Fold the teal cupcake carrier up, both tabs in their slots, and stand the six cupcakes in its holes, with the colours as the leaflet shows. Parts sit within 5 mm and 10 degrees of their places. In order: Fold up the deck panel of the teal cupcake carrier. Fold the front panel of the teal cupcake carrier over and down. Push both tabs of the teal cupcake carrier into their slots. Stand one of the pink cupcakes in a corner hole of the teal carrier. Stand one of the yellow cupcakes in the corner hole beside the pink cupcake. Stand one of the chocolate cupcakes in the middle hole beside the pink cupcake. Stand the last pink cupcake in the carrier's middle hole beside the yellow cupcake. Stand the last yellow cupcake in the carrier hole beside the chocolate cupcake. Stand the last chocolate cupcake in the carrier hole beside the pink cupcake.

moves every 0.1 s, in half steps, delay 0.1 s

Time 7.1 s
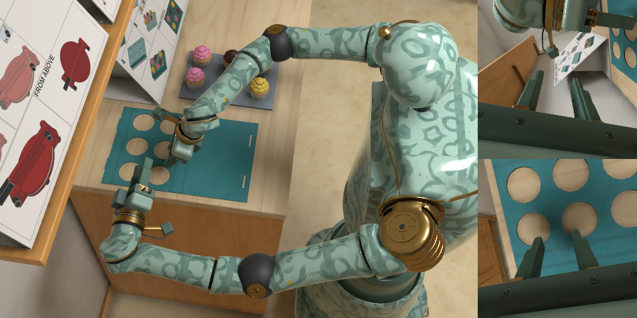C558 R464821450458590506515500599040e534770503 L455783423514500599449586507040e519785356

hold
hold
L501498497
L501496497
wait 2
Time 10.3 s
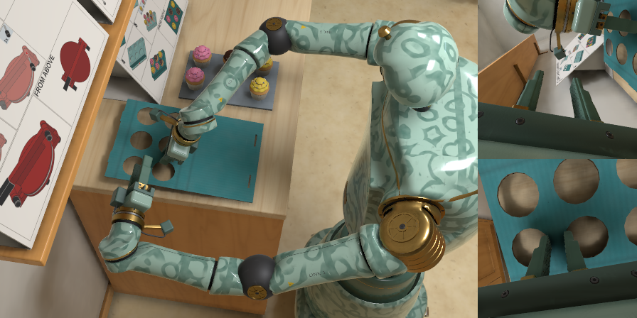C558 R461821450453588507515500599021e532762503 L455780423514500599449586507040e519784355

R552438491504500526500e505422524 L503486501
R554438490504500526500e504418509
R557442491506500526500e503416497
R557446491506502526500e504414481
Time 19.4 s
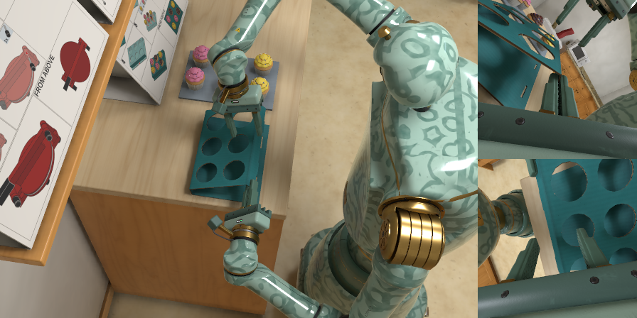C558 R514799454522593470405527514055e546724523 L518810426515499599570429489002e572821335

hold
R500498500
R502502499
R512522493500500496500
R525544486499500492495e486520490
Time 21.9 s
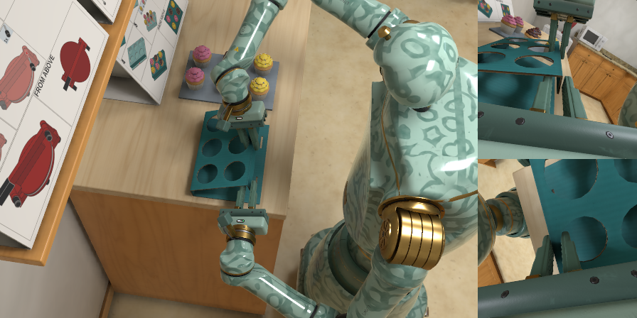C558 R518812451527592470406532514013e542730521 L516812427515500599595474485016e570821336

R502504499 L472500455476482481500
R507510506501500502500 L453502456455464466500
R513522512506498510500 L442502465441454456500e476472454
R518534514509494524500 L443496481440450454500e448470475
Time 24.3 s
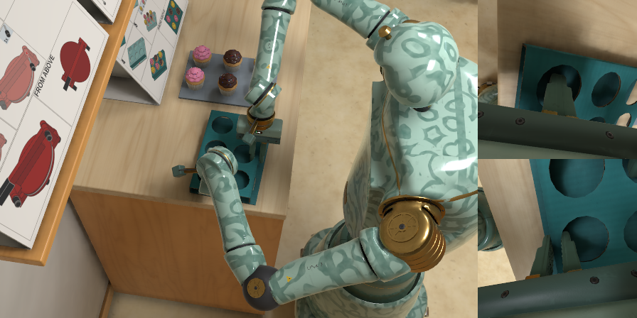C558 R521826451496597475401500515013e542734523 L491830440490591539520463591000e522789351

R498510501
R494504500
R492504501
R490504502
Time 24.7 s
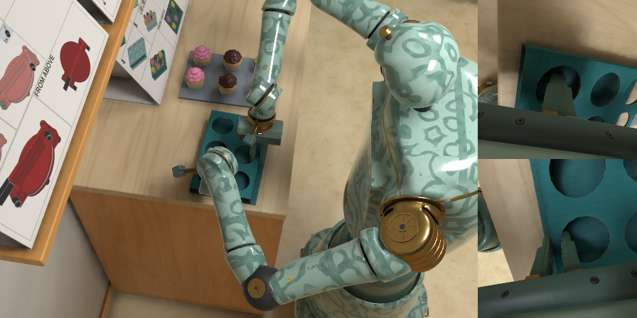C558 R521827451496597474401500515013e542735523 L491829440489591539520463591000e522789351

R490506502
R492510501 L503506501
R494508500 L503498501
R496508500 L502490499
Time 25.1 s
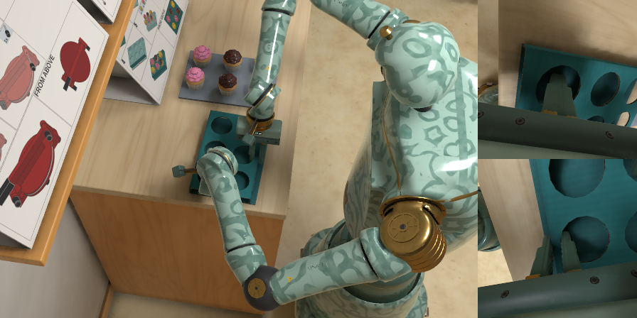C558 R521827451496597474401500514013e542735523 L491829440489591539520463591000e522789351

R496504500 L503472492
R497500499 L506454481
R497498499 L507438474
R500492500 L508428469500502500540
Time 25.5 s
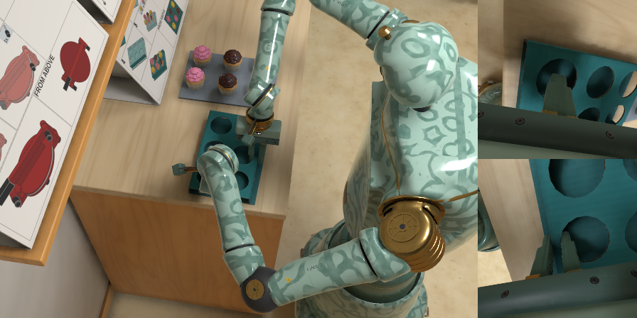C558 R520827451496597474401500515013e542735523 L492822437489591539520463591000e520785347

R502486499 L508418469499512509540
R502482499 L506418472500522517540
R500486500 L502446482501518513526
hold
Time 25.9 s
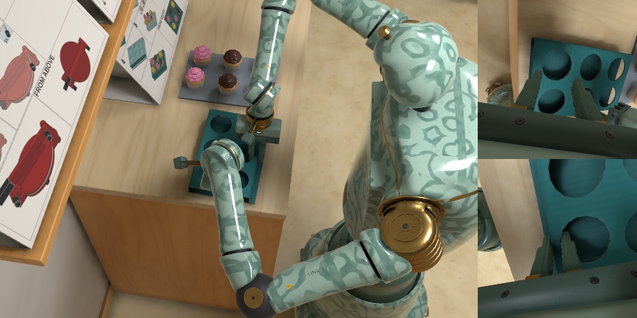C558 R520824451496597474401500515013e543733523 L493806431486590541532465588057e517776341

hold
hold
hold
hold
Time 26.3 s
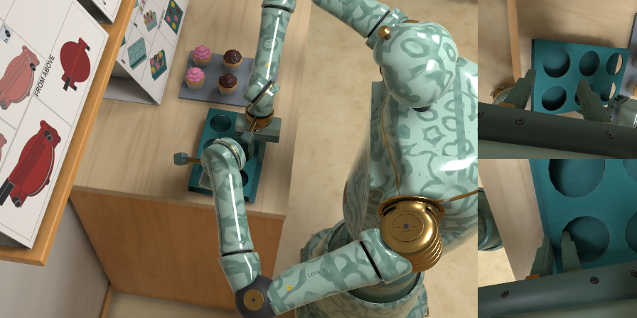C558 R520824451496597474401500515013e543733523 L493805431486590541533465588060e517776341

R502508499 L505492474500512511500
R503516501 L509484450499524520500
R502516499 L508482437500528523500
R500510500500500500529 L509482439500530523500
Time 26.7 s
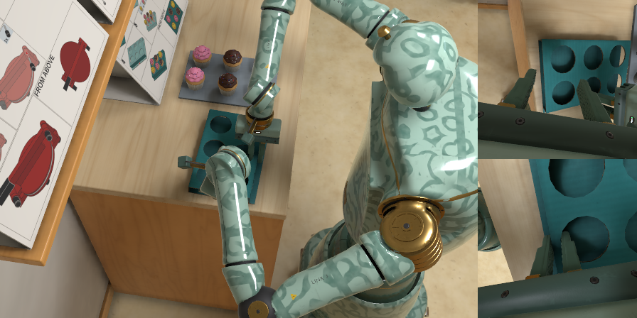C558 R520826451496597474401500515013e542734523 L494803424482589542546469583060e519775335

R500506500 L509482441500530523500
L508482443500528522500
L505490464499518513500
hold
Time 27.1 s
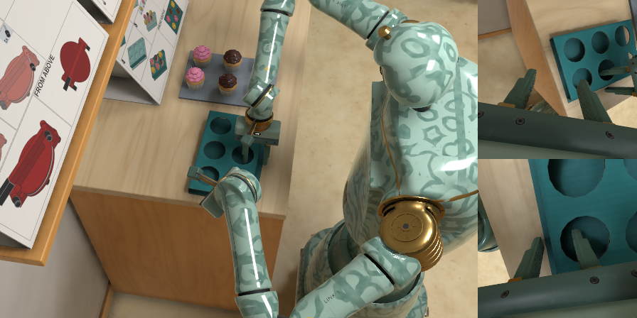C558 R520827451496597474401500515042e542735523 L495800412477586546566479572060e525772320

hold
L501500502
L502498499
hold
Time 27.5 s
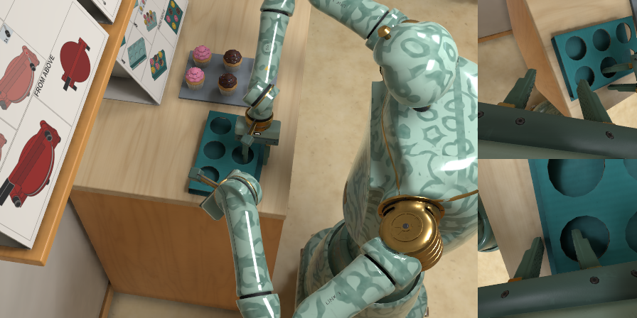C558 R520827451496597474401500515042e542735523 L496800411477586546567479571060e526772319

hold
hold
R500470511501506502528 L504494481501508508500
R498440522499514503500 L507488463501518515500
R488422535497534503500 L510484453500522517500
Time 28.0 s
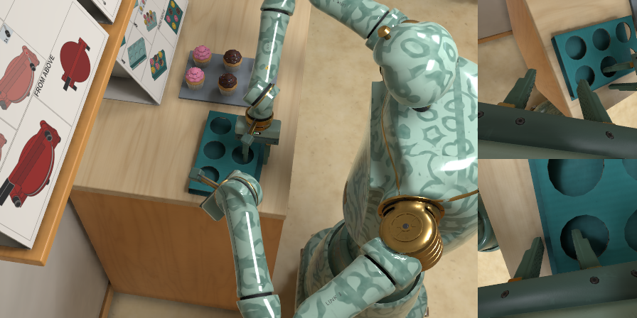C558 R520825452496597475401500516054e543734524 L496799410477585547569481569060e527771317

R477420547497552503500e552456542 L508486454500522517500
R467430560496562506500e557460543 L506486455500522517500
R462442568496566506500 L506486455500522517500
R455462577496564506500e552502547 L508486454500522517500
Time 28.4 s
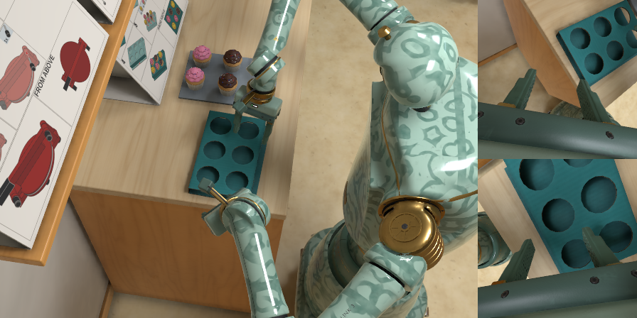C558 R514808463481595476416497553070e557724536 L497796399474581552583492555060e538767303

R449484586498560505500e542526544 L510488458500520517500
R446500589498556505500e535526536 L505492474500512511500
R447504591498554505500e526522524
R448504593498556505500e524530525
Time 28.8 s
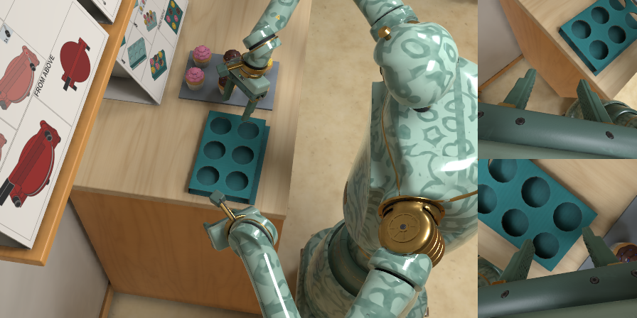C558 R505804479470594482442497582070e564728543 L499794392472579555589500545060e544765298

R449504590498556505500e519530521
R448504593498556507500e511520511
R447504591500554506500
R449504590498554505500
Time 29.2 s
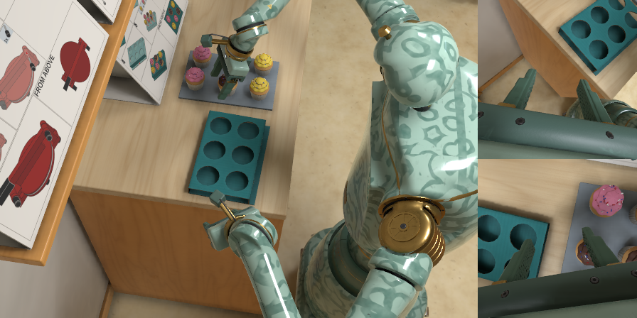C558 R493805498461592494480498598070e568733547 L499794392472579555589500545060e545765298

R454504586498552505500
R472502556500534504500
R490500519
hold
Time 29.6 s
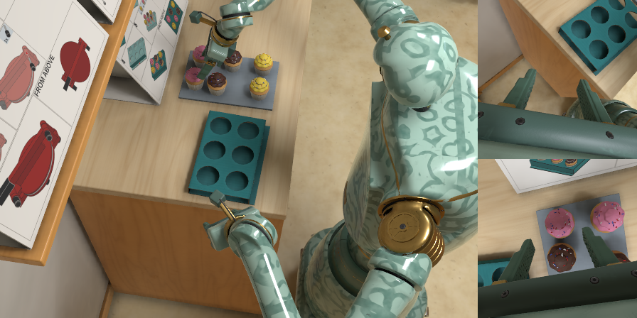C558 R484805515458591506515501599070e568735547 L499794392472579555589500545060e544765298

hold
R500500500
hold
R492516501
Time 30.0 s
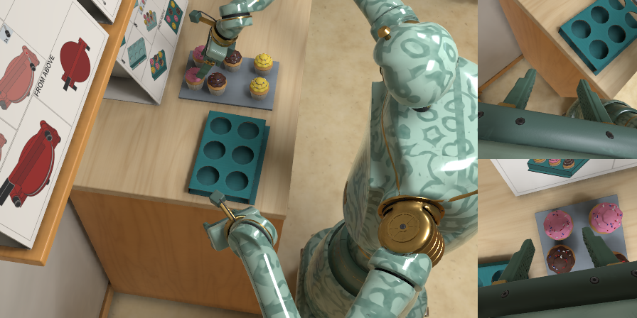C558 R484805515458590506515500599070e567735547 L499794392472579555589500545060e544765298

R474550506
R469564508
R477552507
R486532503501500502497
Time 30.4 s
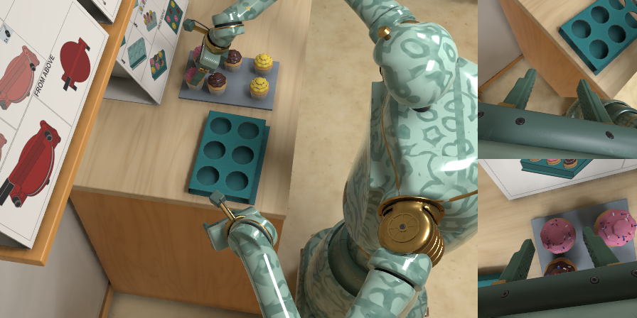C558 R479815516458591506515500599070e563740545 L499794392472579555589500545060e544765298

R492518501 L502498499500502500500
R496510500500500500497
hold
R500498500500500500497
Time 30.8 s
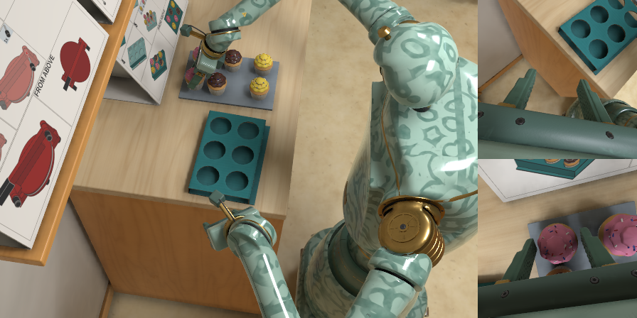C558 R477819516458591506515500599064e560743544 L499794392473579555590500544060e544765298

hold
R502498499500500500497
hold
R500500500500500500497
